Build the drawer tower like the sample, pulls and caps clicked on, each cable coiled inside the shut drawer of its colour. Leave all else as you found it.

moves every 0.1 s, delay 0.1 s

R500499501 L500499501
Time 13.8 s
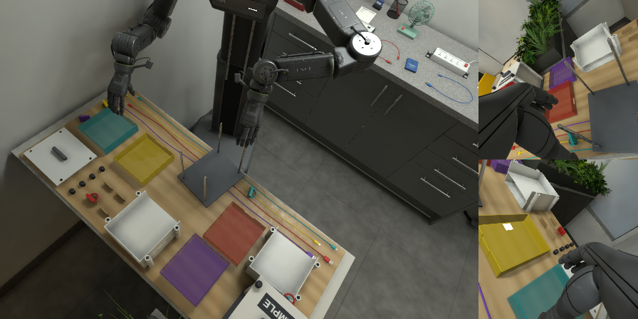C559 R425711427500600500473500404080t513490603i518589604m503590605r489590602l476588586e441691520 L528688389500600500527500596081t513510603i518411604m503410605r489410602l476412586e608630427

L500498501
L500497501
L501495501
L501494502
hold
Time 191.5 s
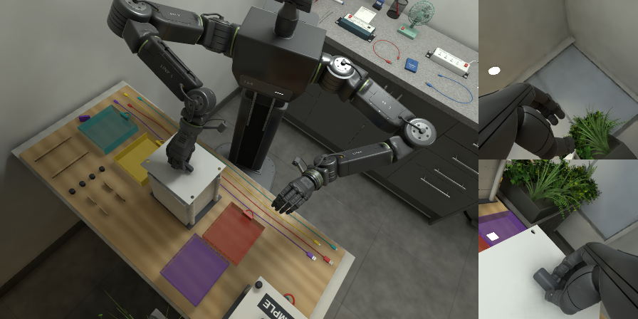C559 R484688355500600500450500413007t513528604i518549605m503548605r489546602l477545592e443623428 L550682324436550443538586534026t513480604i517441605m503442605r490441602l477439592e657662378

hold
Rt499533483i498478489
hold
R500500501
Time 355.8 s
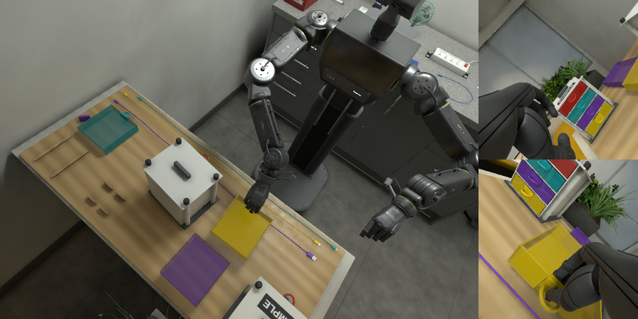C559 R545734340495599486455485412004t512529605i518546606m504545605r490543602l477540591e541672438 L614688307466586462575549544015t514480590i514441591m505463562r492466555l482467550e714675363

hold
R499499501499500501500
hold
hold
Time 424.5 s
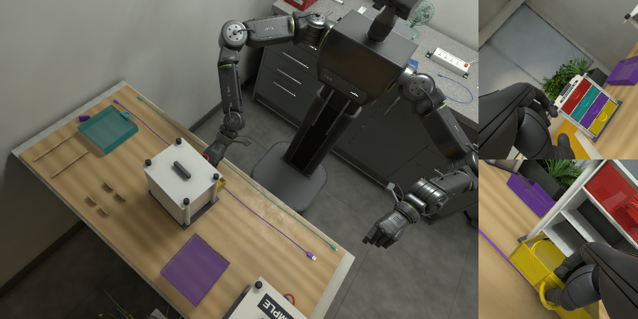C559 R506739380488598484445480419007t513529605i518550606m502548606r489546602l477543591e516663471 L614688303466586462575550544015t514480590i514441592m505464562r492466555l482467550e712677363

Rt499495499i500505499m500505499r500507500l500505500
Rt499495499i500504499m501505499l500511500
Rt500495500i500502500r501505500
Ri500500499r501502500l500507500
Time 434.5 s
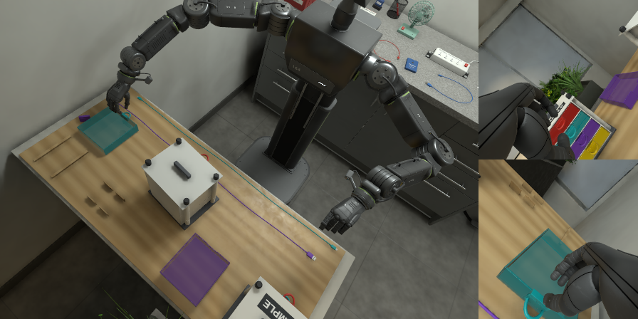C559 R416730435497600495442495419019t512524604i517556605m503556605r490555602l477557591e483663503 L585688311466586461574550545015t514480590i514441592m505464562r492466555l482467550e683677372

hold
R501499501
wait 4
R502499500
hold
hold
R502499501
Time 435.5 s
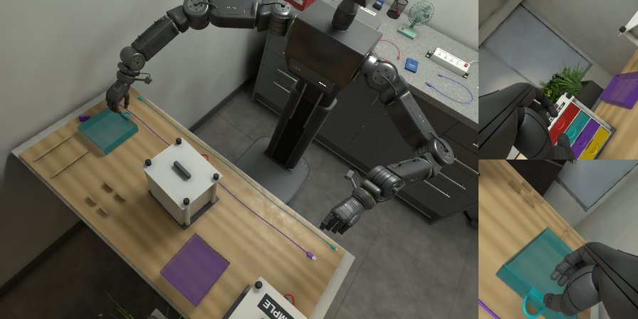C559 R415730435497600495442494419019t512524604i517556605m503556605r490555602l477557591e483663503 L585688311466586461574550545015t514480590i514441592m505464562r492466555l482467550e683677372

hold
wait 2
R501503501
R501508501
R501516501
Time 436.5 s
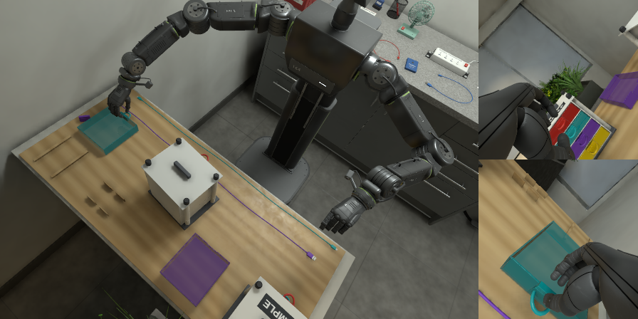C559 R415737435497600496442495419019t512524604i517556605m503556605r489555602l477557591e483668500 L585688311466586461574550545015t514480590i514441592m505464562r492466555l482467550e683677372

R501510501
R501504501
hold
Rt501497501
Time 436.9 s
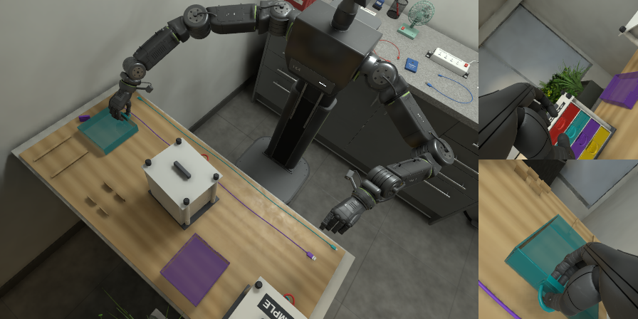C559 R415741435497600496442495419017t512526604i517556605m503556605r490555602l477557591e484671498 L585688311466586461574550545015t514480590i514441592m505464562r492466555l482467550e683677372

Rt501500501i500497500m500498500r500497500l500498500
Rt501503501i500495500m500495500r500495500l500495500
Rt501504500i500495500r500495500
R502499501t500505500i500494500m500495500r500494500l500496500
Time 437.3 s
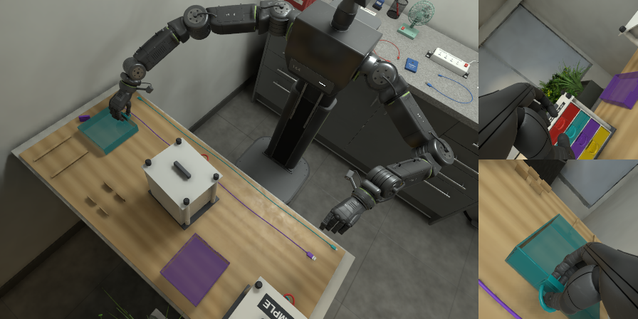C559 R415742435497600496442495419014t512526605i517553606m503554605r489553602l477555591e484671498 L585688311466586461574550545015t514480590i514441592m505464562r492466555l482467550e683677372

Rt500505500i500494500m500495500r500494500l500496500
Rt500500499i500494500m500495500r500494500l500496500
Rt500502499i500497499m500499500r500498499l500495500
Rt502517494i499492496m500497498r501496498l500494500
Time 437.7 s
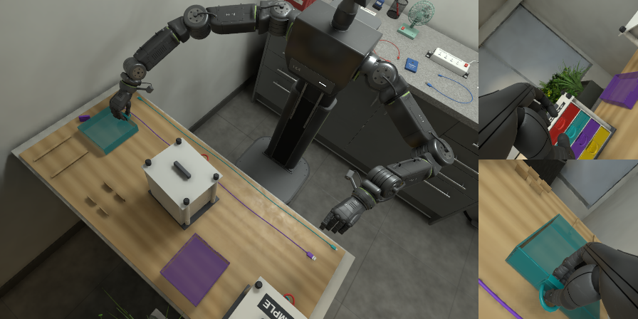C559 R415742435497600496442495419007t512528605i518548606m503548606r489548603l477550591e484671498 L585688311466586461574550545015t514480590i514441592m505464562r492466555l482467550e683677372

Rt504531486i499486493m501495497r501496498
Rt506539478i499481491m501492496
Rt505537478i499480490r500495498
Rt505536479m500491495r501494497
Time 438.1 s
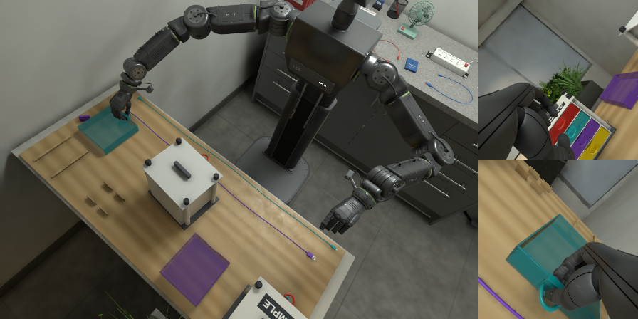C559 R415742435497600496442495419004t513531604i517548605m504548605r490547603l477544591e484671498 L585688311466586461574550545015t514480590i514441592m505464562r492466555l482467550e683677372

Rt504535479
hold
hold
R501498501499499501500
R501497501497497502500
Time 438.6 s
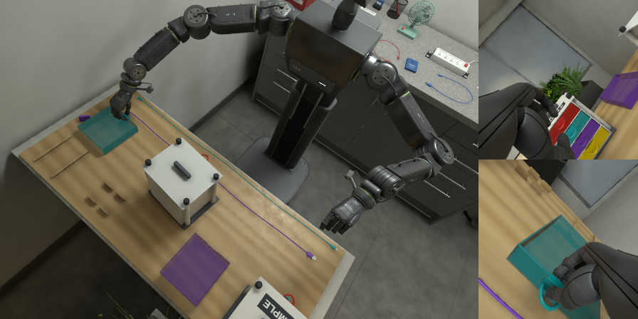C559 R415742435497600496442495419003t513531604i518548606m503548605r490547602l477544591e484671499 L585688311466586461574550545015t514480590i514441592m505464562r492466555l482467550e683677372

R501495501495494503500
R502494502493492504500
R502491502492490505500
R502486502491490505500
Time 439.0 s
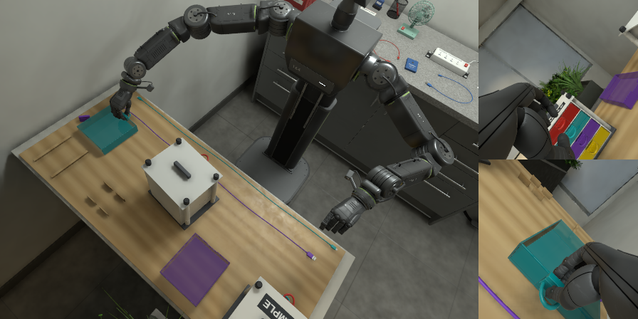C559 R415741435494599491447489416003t514532604i518549606m503548605r490547602l477544591e484672501 L585688311466586461574550545015t514480590i514441592m505464562r492466555l482467550e683677372

R501481502492492504500t503533480i498477488r500496498
R501477502494494503500
R501476501t501531482i498475488m501490495
R501477501
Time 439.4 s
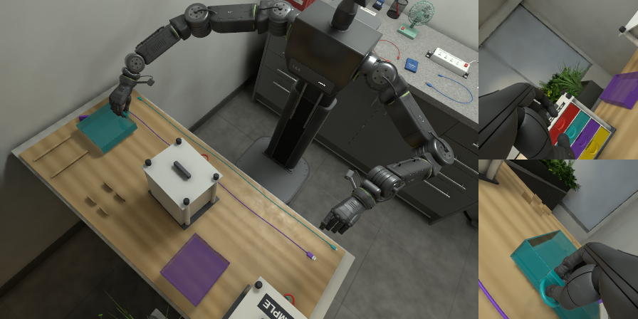C559 R415736435491598481457479412003t515533603i518550606m503548605r490546602l477544591e485673506 L585688311466586461574550545015t514480590i514441592m505464562r492466555l482467550e683677372

R502484500
R501490501e500493501
Re500495499
R501497500
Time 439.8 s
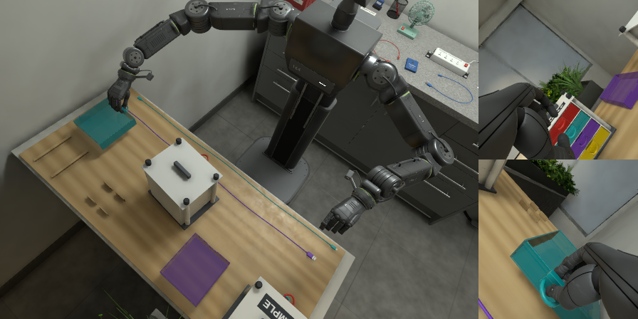C559 R415730435491598480458478412003t515534603i518550606m503548605r490546602l477544591e484670508 L585688311466586461574550545015t514480590i514441592m505464562r492466555l482467550e683677372

hold
Rt500531482i498474487
hold
R502498501499500501500
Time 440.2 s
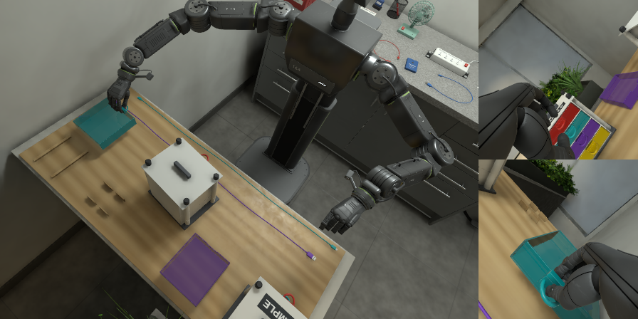C559 R415729435491598480458478412003t515533603i518550606m503548605r490546602l477544591e484670508 L585688311466586461574550545015t514480590i514441592m505464562r492466555l482467550e683677372

R506498502
R511497503t499530483m501489494
R519497505
R528497507
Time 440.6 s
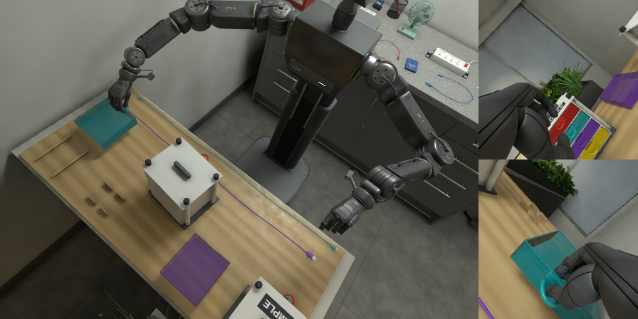C559 R417729436490597480458478412003t515533603i518550606m503548605r490547602l477544591e484669510 L585688311466586461574550545015t514480590i514441592m505464562r492466555l482467550e683677372

R539496509
R549496511
R558496513
R565496514499499500500
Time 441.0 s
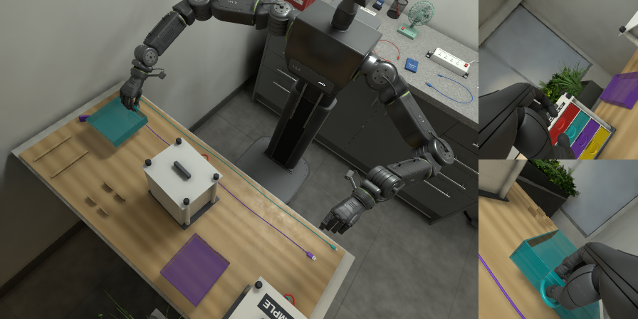C559 R431728439490597480458477412003t514533603i518550606m503548605r489547602l477544591e487663525 L585688311466586461574550545015t514480590i514441592m505464562r492466555l482467550e683677372

R568495514
R569495514
R568495512499499500500
R567495510t498530483
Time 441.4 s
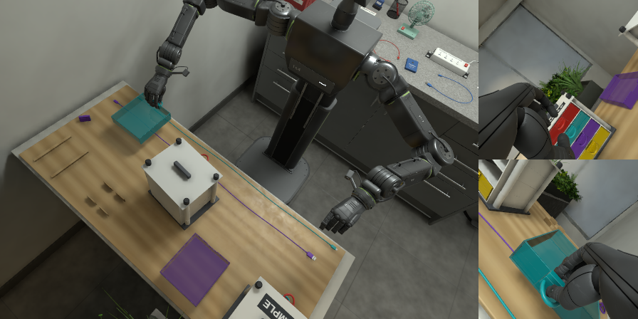C559 R451727444490597479459477412003t514533604i518550606m503548605r489547602l477544591e492661536 L585688311466586461574550545015t514480590i514441592m505464562r492466555l482467550e683677372

R565495503
R563496496499500500500
R561496487
R559496479
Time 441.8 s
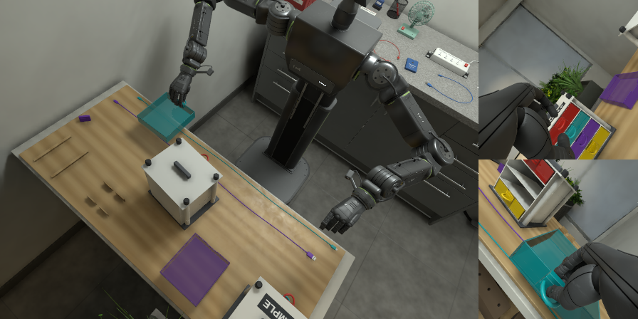C559 R474726445490597479459477412003t514533604i518550606m503548605r489547602l477544591e497660544 L585688311466586461574550545015t514480590i514441592m505464562r492466555l482467550e682677372

R557496471
R555496465e475506456
R554497462500499499500e473505444
R554497460500498499500e475508435
